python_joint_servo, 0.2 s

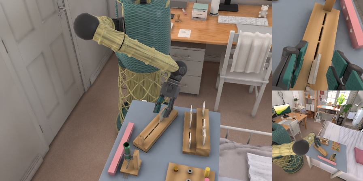R joints 120 12 58 116 81 87 141, 671 7 931, 48 -44 -76, -67 -74 0, 44. Torso joints 565. Camera 1559 -167 1839, -76 4 -64, 10 99 -5
arm.servo_j([2.101, 0.215, 1.020, 2.028, 1.415, 1.523, 2.460])
arm.gripper.move(0.044)
torso.move(0.565)

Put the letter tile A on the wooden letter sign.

arm.servo_j([2.102, 0.216, 1.021, 2.029, 1.416, 1.523, 2.459])
